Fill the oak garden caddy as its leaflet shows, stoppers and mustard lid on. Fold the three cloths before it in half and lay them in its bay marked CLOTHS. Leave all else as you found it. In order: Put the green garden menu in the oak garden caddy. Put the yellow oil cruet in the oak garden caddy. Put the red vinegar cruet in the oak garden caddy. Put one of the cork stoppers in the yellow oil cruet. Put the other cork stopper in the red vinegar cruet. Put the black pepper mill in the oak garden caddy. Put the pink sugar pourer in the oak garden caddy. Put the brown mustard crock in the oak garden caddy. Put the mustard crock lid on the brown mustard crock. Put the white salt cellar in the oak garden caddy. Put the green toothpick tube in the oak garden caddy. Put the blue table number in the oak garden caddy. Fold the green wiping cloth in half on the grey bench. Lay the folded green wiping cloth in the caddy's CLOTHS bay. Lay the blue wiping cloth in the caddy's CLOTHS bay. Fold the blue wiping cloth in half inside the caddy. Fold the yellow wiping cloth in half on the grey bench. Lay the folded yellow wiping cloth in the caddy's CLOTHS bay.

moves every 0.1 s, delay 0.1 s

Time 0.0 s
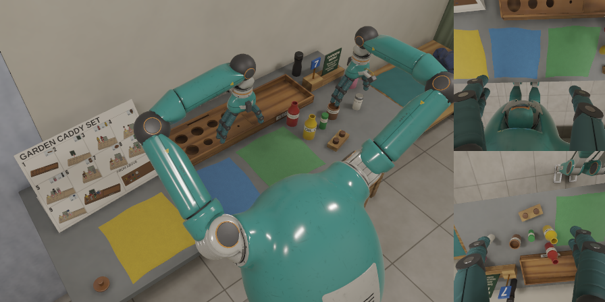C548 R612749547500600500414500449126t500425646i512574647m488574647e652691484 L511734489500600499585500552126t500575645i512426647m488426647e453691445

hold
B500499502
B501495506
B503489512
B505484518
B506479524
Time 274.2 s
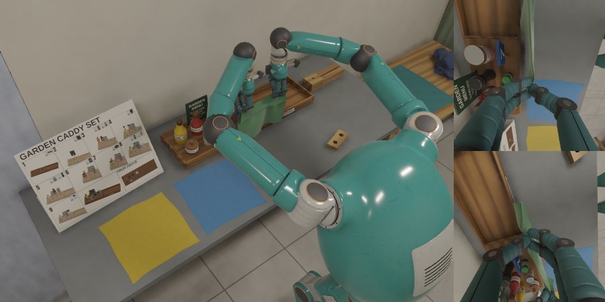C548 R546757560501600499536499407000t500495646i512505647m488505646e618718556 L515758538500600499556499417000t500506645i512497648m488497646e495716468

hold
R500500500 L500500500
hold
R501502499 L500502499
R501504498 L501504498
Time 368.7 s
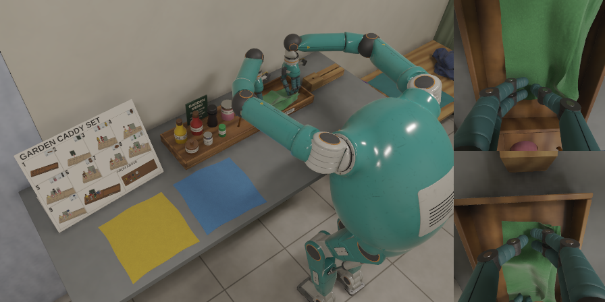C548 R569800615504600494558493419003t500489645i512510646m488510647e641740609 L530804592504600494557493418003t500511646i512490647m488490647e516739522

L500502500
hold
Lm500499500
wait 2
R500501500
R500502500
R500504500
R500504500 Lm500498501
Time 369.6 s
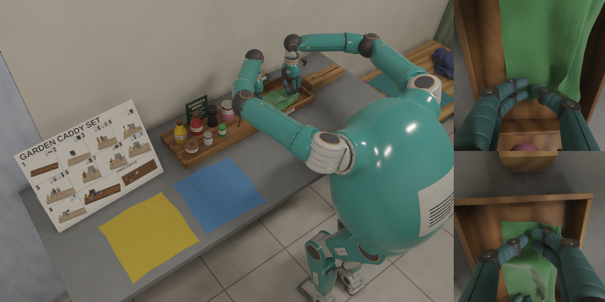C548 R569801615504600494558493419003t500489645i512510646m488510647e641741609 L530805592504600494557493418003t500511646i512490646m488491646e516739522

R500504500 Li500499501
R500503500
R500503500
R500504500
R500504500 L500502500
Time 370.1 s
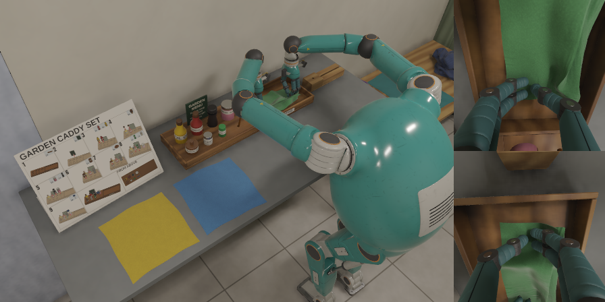C548 R569803615504600494558493419003t500489645i512510646m488510647e641742609 L530805592504600494557493418003t500511646i512490647m488490646e516739522

R500504500
R500500500 L500500500i500498500
Ri500500501
Rt500499501
hold
hold
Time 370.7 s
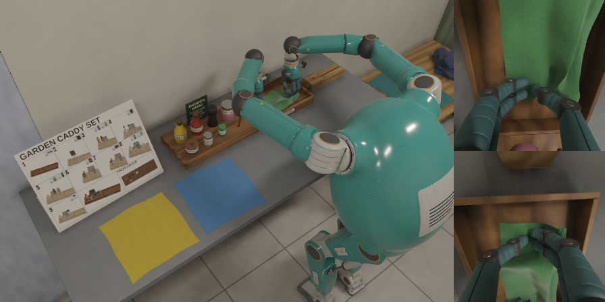C548 R569803615504600494558493419003t500489646i512509647m488510647e641742609 L530805592504600494557493418004t500511646i512489647m488490647e516739522

Ri500501500
hold
L501501498i500500501
L502501497i500501500
Rt500499500 L503501496i500501500
L504501495
L504501494
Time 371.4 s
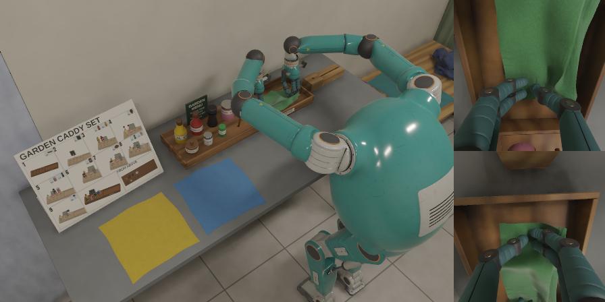C548 R569803615504600494558493419003t500489645i512510647m488510647e641742609 L531804591504600494557493418005t500511646i512489647m488488647e515739521

L503501494
L504501494m500502500
L504502495i500501499
hold
Li500501500m500503500
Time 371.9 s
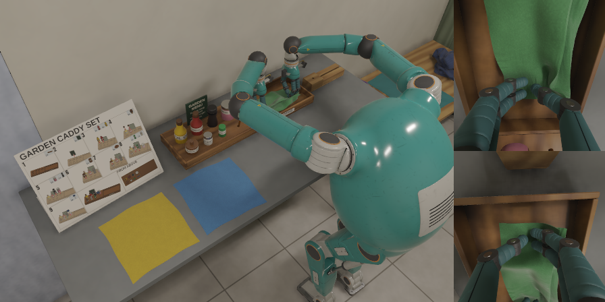C548 R569803615504600494558493419004t500489645i512510647m488510647e641742609 L533804589504600495557493418004t500511646i512490646m488489647e513739519

Rt500499501
hold
Rt500498501 Lm500502499
hold
Rt500498500
hold
R500502500
hold
Li500499500
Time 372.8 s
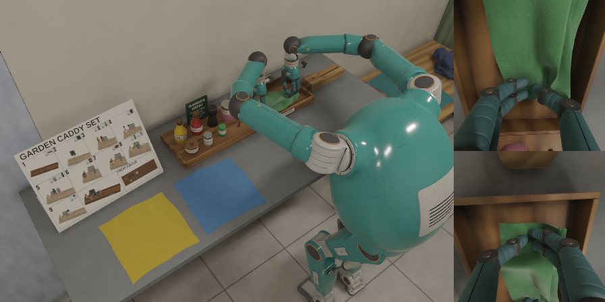C548 R569803615504600494558493419004t500489645i512510646m488510647e641742609 L533805588504600494557493418003t500511646i512490647m488491646e513739519

Lm500499500
hold
Ri500506499m500506499
Ri500508500m500508500
Ri500514504m500514504
Ri500514504m500514504
R500501500i500514503m500514503 Lm500499501
Ri500514503m500514503
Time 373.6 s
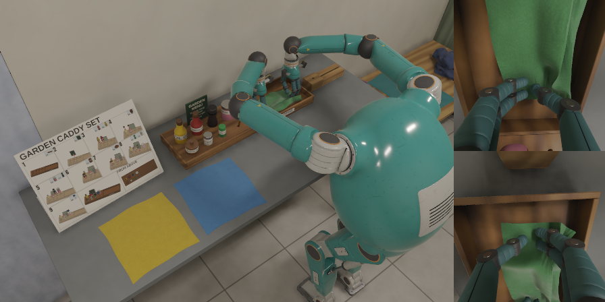C548 R569803615504600495558493419015t500488645i512521649m488520649e641742609 L533805588504600494557493418003t500511646i512490647m488491646e513739519

Ri500514502m500514502
Ri500514502m500514502
Ri500514501m500513501
Ri500514501m500513500
Ri500513500m500511499
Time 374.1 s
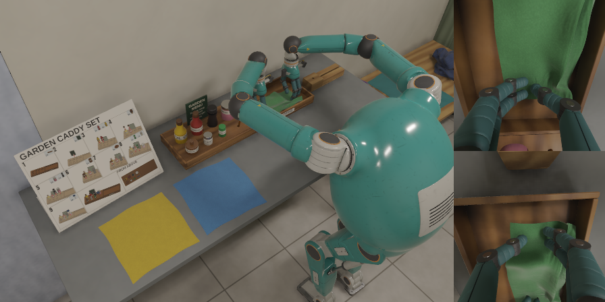C548 R569803615504600494558493419030t500488646i512534650m488536651e641742609 L533805588504600494557493418003t500511646i512490646m488491646e513739519

Ri500512500m500511499 Lm500498501
Ri500512499m500511498 Li500501500
Ri500512499m500511498 Lt500509500
Ri500511499m500510498 Lt500510500
Ri500511498m500510498 Lt500517504
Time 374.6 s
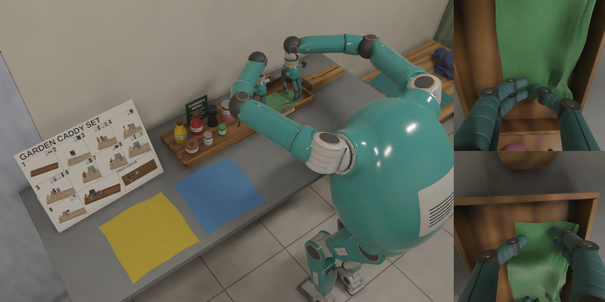C548 R569803615504600494558493419045t500488645i512548650m488552649e641742609 L533805588504600494557493418007t500514646i512490646m488491646e513739519

Ri500510498m500508498 Lt500517503
Ri500509497 Lt500518502
Lt500516500
Lt500515500i500499500
Lt500515499
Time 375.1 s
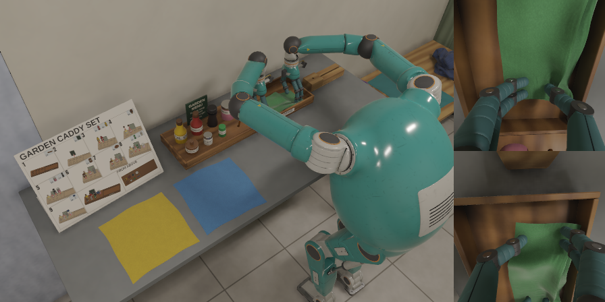C548 R569803615504600495558493419054t500488645i512560647m488559647e641742609 L533805588504600494557493418031t500538649i512491646m488491646e513739519

Lt500514498
Lt500513497
Lt500510498
hold
hold
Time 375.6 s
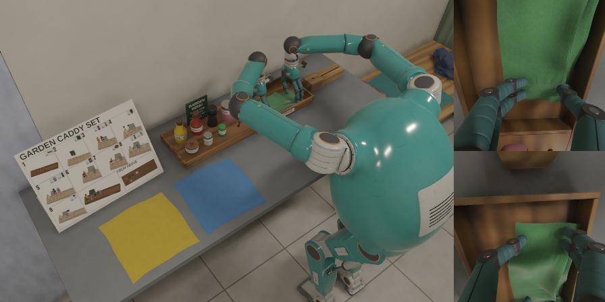C548 R569803615504600495558493419054t500488645i512561647m488559647e641742609 L533805588504600494557493418049t500556646i512490646m488491646e513739519

hold
R500498500 L500497500
R500493500 L500492500
R500485500 L500484500
R500477499 L500476500
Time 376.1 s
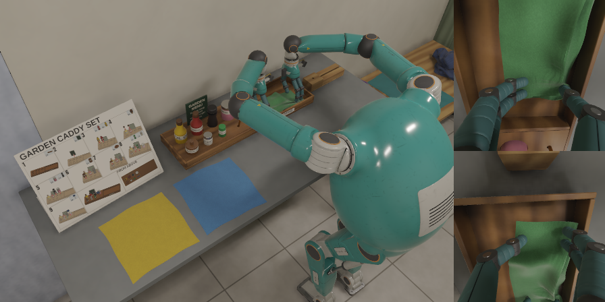C548 R569800615504600494558493419056t500488646i512561646m488560647e641740609 L533801588504600494557493418051t500558646i512490646m488489647e513737519

R503471496 L502469497
R504474495 L504473495
R503486497 L503486496
hold
hold
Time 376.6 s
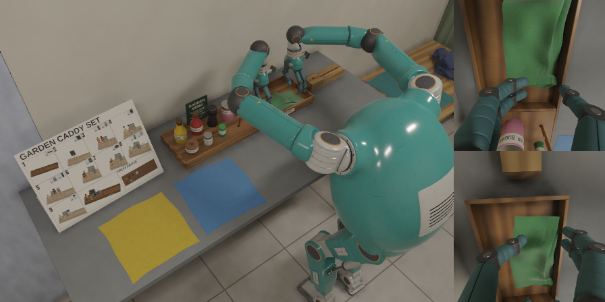C548 R571790613504600495558493419056t500488646i512561646m488560647e642735609 L534791587504600494557493418051t500558646i512490646m488489647e512732518

R500500500 L500500500
R502497497 L503497497
R505494493 L505495493
R510491487501500501500 L510492486501500501500
R516490480 L514490479
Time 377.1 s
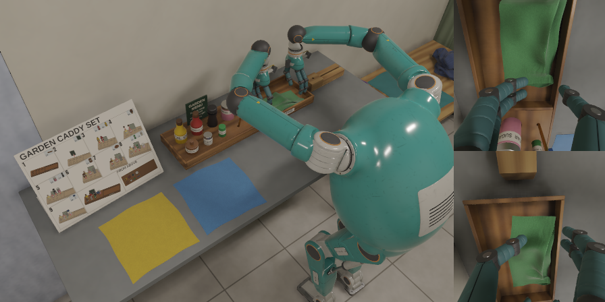C548 R573788610504600495558494419056t500487646i512561646m488560647e645734610 L536789584504600495558494418051t500558646i512490646m488489647e511731516

R521492473501500501500 L517491471501500501500
R524496469502500501500 L519495466502500501500
R525500467502500501500 L520499463502500501500
R525503467501500501500 L519502463501499501500
R524505467501500501500 L518506463501499501500
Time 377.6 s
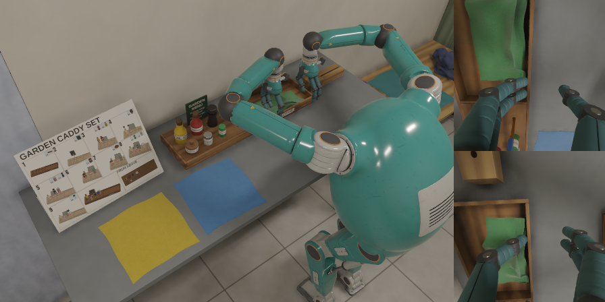C548 R585786594501600499558498419056t500487646i512561646m488560647e657733613 L546787566501600499558498419051t500558646i512490646m488489647e504729505

R523507468501500501500 L518508464501500501500
R520509471 L516511469
R517511476 L514512475e496501492
R511511483 L509512483
R506508490 L505508491
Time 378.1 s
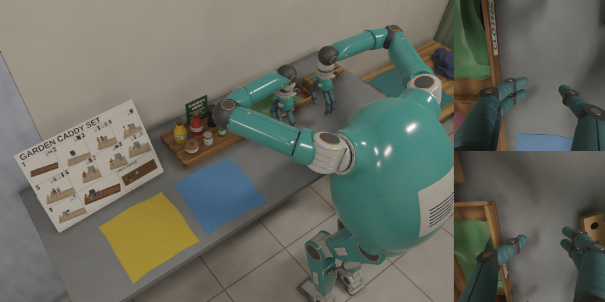C548 R595791580500600500558500418056t500487646i512561646m488560647e662735614 L554792551500600500558500419051t500558646i512490646m488489647e500730499

L503505496
L501501499
R500500500
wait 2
B500501500
B500504500
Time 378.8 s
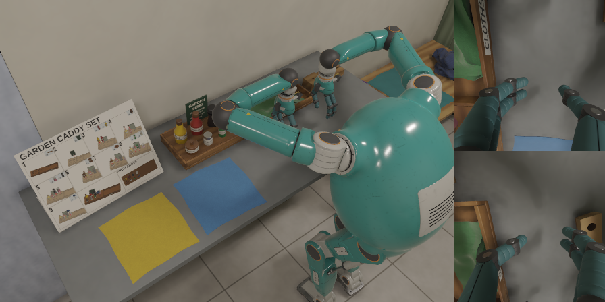C548 R596792579500600500558500418056t500487646i512561646m488560647e661735614 L555793550500600499558499419051t500558646i512490646m488489647e500730499

B499507500
B499510499
B499513499
B498516499
B498518499
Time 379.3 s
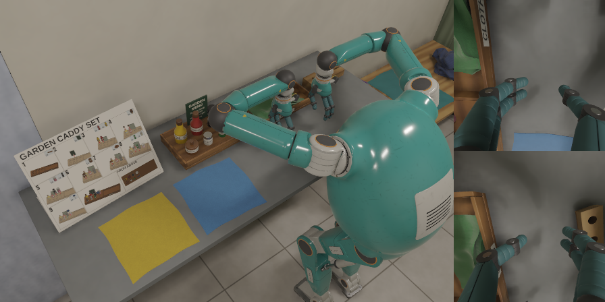C548 R591792576500600500558500418056t500487646i512561646m488560647e657735610 L550793547500600499558499418051t500558646i512490646m488489647e496730495

B498521499
B498523499
B498526499
B497528499
B497530498
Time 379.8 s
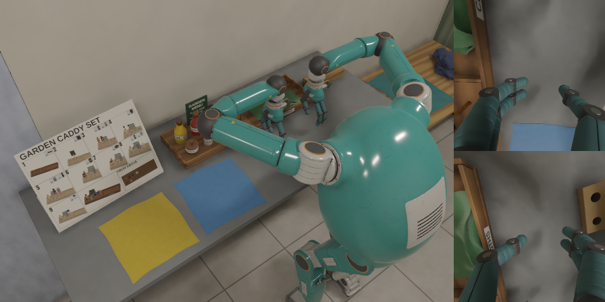C548 R582792567500600500557500418056t500487646i512561646m488560647e648735601 L541793538500600499558499418051t500558646i512490646m488489647e486730487

B497531498
B497533498
B497535499
B497537498
B496538498
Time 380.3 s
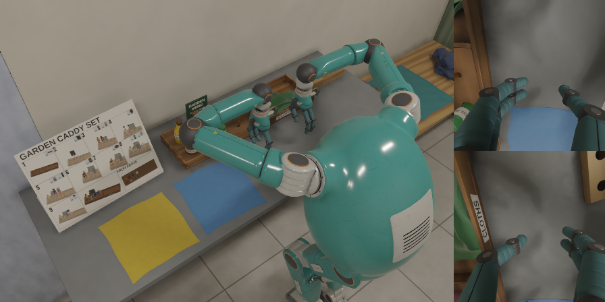C548 R568792556500600500557500418056t500487646i512561646m488560647e635735589 L527793527500600499557499418051t500558646i512490646m488489647e472730477

B496538498
B496539498
B497539498
B497540498
B496540498
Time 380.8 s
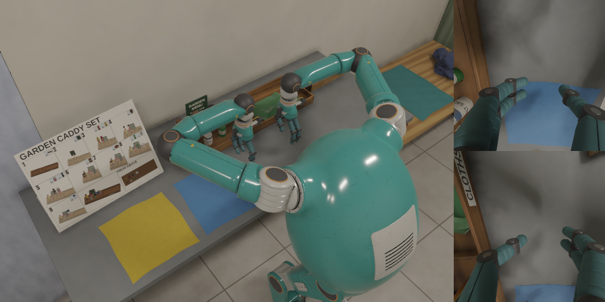C548 R553792542500600500556500417056t500487646i512561646m488560647e620735575 L511793514500600500556499417051t500558646i512490646m488489647e456730464

B496540498
B496540498
B496539498
B496538498
B497537498
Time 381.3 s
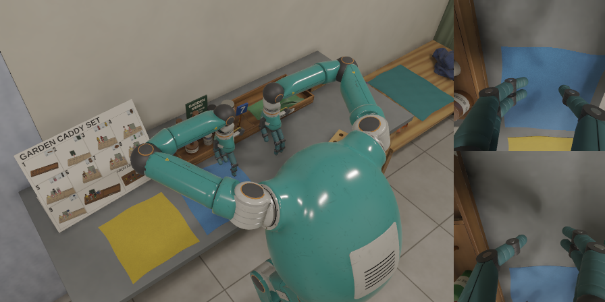C548 R537792529500600500556500417056t500487646i512561646m488560647e604735561 L495793501500600500556499417051t500558646i512490646m488489647e440730451

B497536498
B497535498
B497534498
B497532499
B497530499
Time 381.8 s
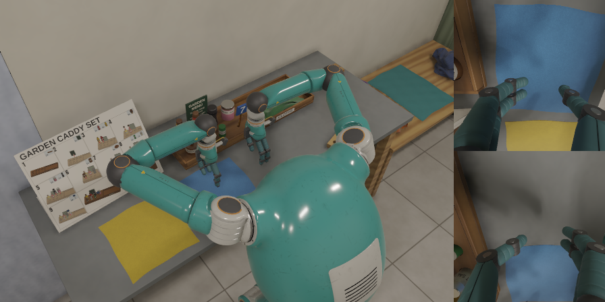C548 R523792517500600500555500417056t500487646i512561646m488560647e590735549 L481793490500600500555499417051t500558646i512490646m488489647e425730440

B497528499
B498525498
B498523498
B498521499
B498518499
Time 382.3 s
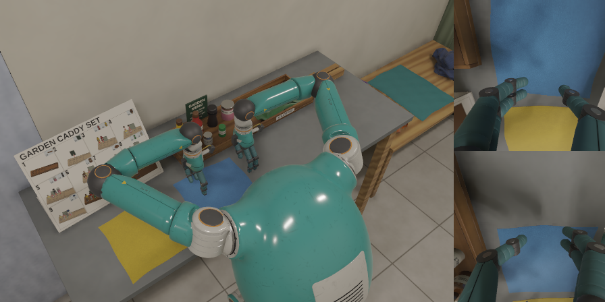C548 R513792509500600500555500416056t500487646i512561646m488560647e580735541 L471793482500600500555499416051t500558646i512490646m488489647e415730433

B498515499
B499513499
B499510500
B500507500
B500504500
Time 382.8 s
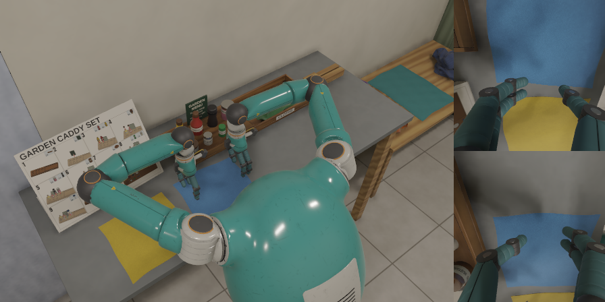C548 R508792505500600500554500416056t500487646i512561646m488560647e576735537 L466793478500600500555499416051t500558646i512490646m488489647e410730429

hold
hold
Rt500503500i500504500m500505500
Ri500499502m500501502
Rt500503500i500499502
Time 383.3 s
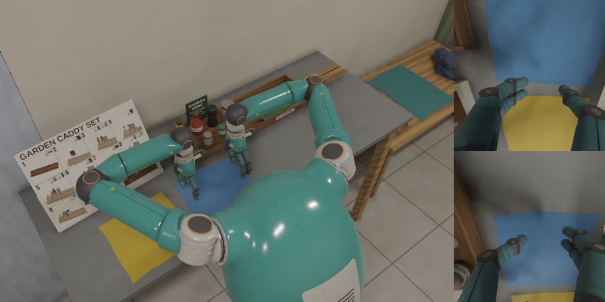C548 R508792505500600500554500416057t500489646i512563647m488563647e575735537 L466793478500600500555499416051t500558646i512490646m488489647e409730429

Ri500500502m500501501
Ri500503501m500504500
Ri500504500m500505500
Ri500505499m500505499
Ri500506499m500505499
Rm500505499
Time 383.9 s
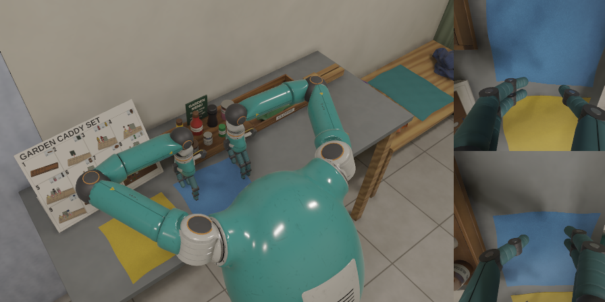C548 R508792505500600500554500416059t500491646i512566648m488568648e575735537 L466793478500600500555499416051t500558646i512490646m488489647e409730429

Ri500505499m500505499
Ri500504499m500504499
hold
Lt500506499i500502500m500503499
Lt500501501
Ri500501500
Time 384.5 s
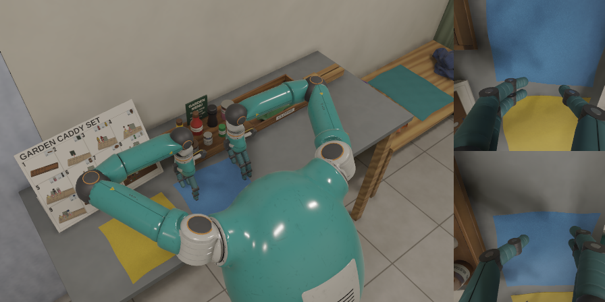C548 R508792505500600500554500416065t500491646i512573647m488574647e575735537 L466793478500600500555499416053t500560646i512491646m488490647e409730429

Lt500500502
Lt500502501
Lt500504500
Lt500505500
Lt500505499
Lt500505499
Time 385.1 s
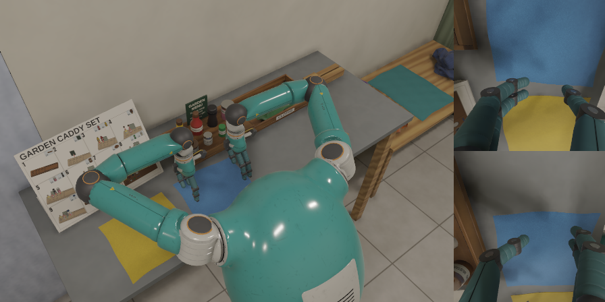C548 R508792505500600500554500416066t500491646i512574647m488574647e575735537 L466793478500600500555499416056t500565647i512492646m488492646e409730429

Lt500505499
hold
Lt500504499
Lt500504499
Lt500504499
R500501500 L500502500
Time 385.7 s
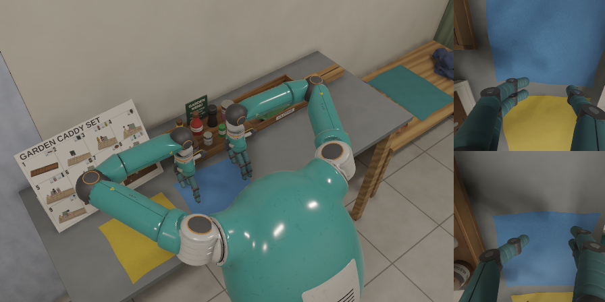C548 R508792505500600500554500416066t500491646i512574647m488574647e575735537 L466793478500600500555499416063t500572645i512492646m488492646e409730429

R501503501 L500504500t500503499
R501507502 L501507501501500500500t500503499
R501510502 L501509501
R502513503 L501513501501501501500t500502500
R502515503501501501500 L502515501502501501500
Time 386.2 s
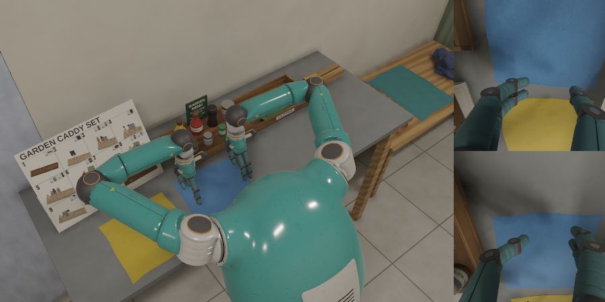C548 R508795506500600500554500416066t500491646i512574647m488574647e576738537 L466796478500600500554500416067t500576644i512492646m488492646e410733429

R502516503 L502516501502500501500
R502515502 L501516501501500501500
R501514502 L500514500
R500512501 L500511500
R500508500 L500508500
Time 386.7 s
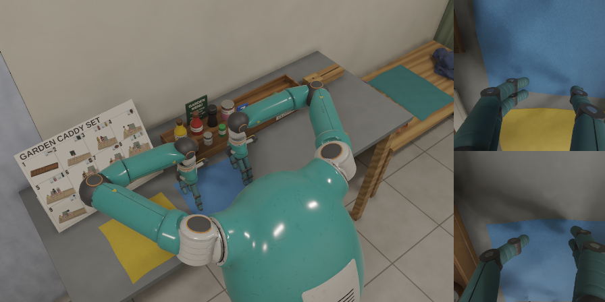C548 R509804507500600501554501416066t500491646i512574647m488574647e578742537 L467804478498600502554503416068t500577645i512492646m488492646e410737430

R500505499 L500505500
L500502500
hold
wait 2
R500501500 L500501500
R500502500 L500503500
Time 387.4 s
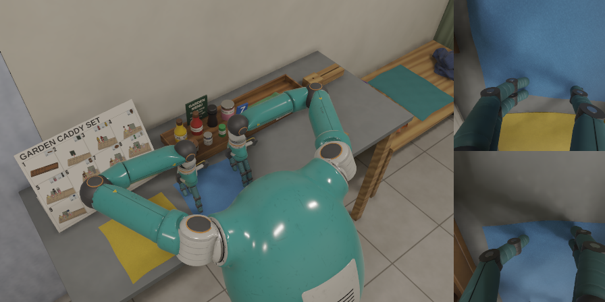C548 R509805507500600501554501416066t500491646i512574647m488574647e578743536 L467806478498600502554503416068t500577645i512492646m488492646e410738430

R500503500 L500503500
R500503500 L500502500
R500502500 L500502500
R500502500 L500502500
L500502500
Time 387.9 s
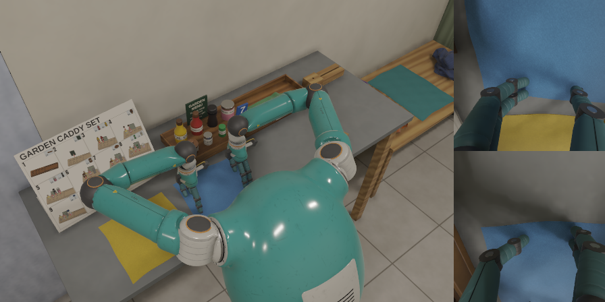C548 R509806507500600501554501416066t500491645i512574647m488574647e578744536 L467808478498600502554503416068t500577645i512492646m488492646e410739430

R500502500
hold
hold
L500502500500500500500
R501503500501500501500 L500503500499500499500
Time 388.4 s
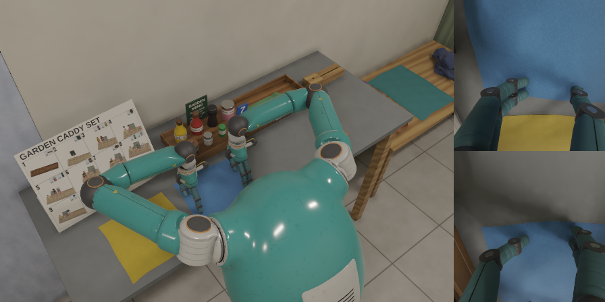C548 R509807507499600501554501416065t500492645i512575646m488574647e578744536 L467808478499600502554502416068t500577644i512492646m488492646e410739430

L500503500
hold
hold
hold
R500503500500500500500
hold
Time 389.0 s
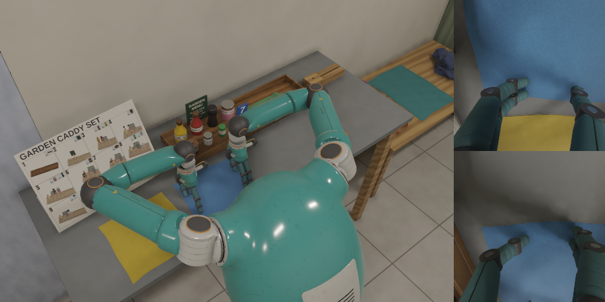C548 R509807507499600501554502416066t500492645i512575646m488574646e578744536 L467808478500600501554501416068t500577644i512492646m488492646e410739430

hold
R501503499i500499499m500499499
Ri500495502m500493502
Ri500493502m500493502
Ri500491502m500491502
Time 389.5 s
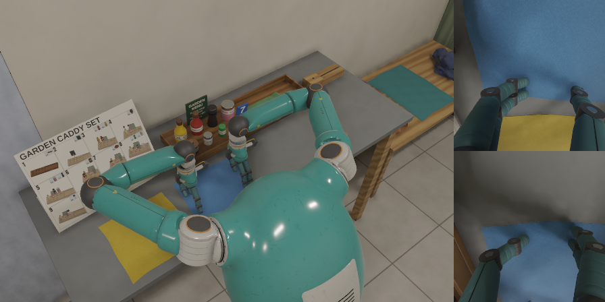C548 R509807507499600501554502416064t500491645i512574646m488571647e578744536 L467808478499600501554501416068t500577644i512492646m488492646e410739430

Ri500493502
Ri500492502m500493501
Ri500492502m500492501
Rm500492501
Ri500492502m500492501
Ri500492502m500492501
Rm500492501
Rm500492501
Ri500492502m500492501 Lt500497500
Rm500492501 Lt500492503
Rm500492501 Lt500491503
Rm500492501 Lt500489503
Ri500492501m500492500
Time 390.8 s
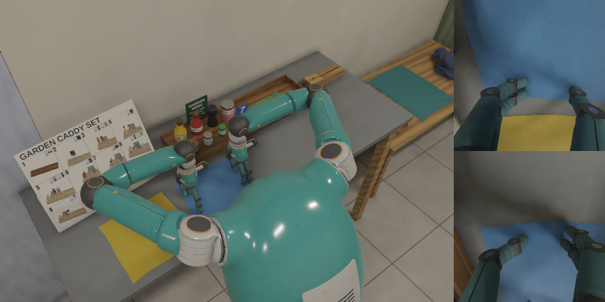C548 R509806507499600501554501416055t500490646i512567647m488559647e578744536 L467808478500600501554501416064t500573646i512492646m488491646e410739430

Lt500490502
Rm500492500 Lt500490502
Ri500492501m500492500 Lt500489501
Ri500491501m500492500 Lt500489501
Rm500492500 Lt500489501
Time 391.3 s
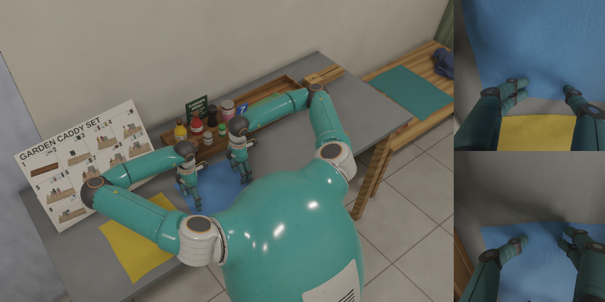C548 R509806507499600501554501416051t500490646i512563647m488553647e578744536 L467808478500600501554501416055t500563647i512492646m488491646e410739430

Ri500491501m500492500 Lt500488501
Ri500491501 Lt500488500
Ri500490501m500494500 Lt500488500
Lt500488500
R499503502501500500500i500490501 Lt500488499
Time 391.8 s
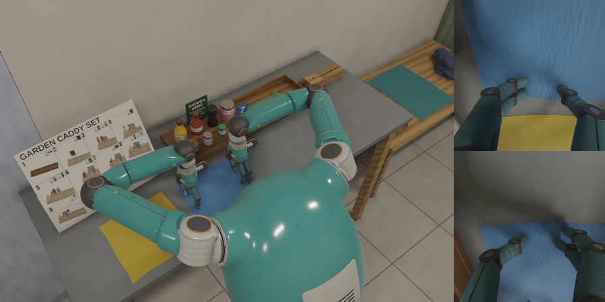C548 R510807506499600500554501416047t500491646i512561647m488550646e578744536 L467808478500600501554501416045t500553646i512492646m488491646e410739430

Ri500496500m500499500 Lt500489499
Ri500486502m500487500
R499503502i500486501
Rm500487500
Ri500486501m500488500
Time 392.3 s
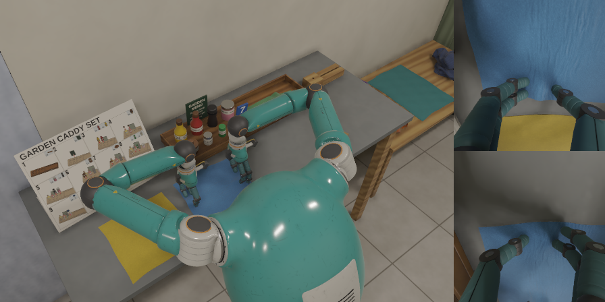C548 R510807506500600500554500416042t500491646i512557647m488543646e578744536 L467808478500600501554501416036t500545645i512492646m488491646e410739430

Ri500486501
Ri500486501
Ri500486501
Ri500486501m500492500
hold
Ri500486501
Ri500486500
hold
Ri500486500
Ri500486500
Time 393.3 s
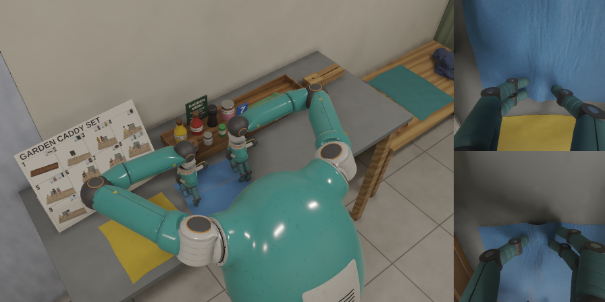C548 R510807506500600500554500416036t500491646i512549647m488538647e577744536 L467808478500600501554501416036t500545645i512492646m488491646e410739430

Ri500486500 L500503501499500499500
L500503501497500498500
Ri500487500 L500503501497500498500
Ri500487500 L500503500
hold
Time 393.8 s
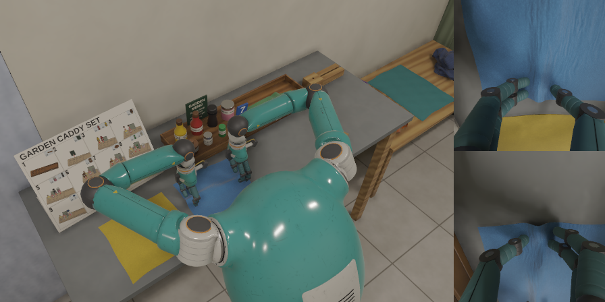C548 R510807506500600500554500416034t500491646i512546647m488538647e578744536 L467808478501600498554498416033t500543645i512493646m488492646e410739431

R500500501500500500500i500487500 L500500501500500500500
hold
Ri500489500
hold
hold
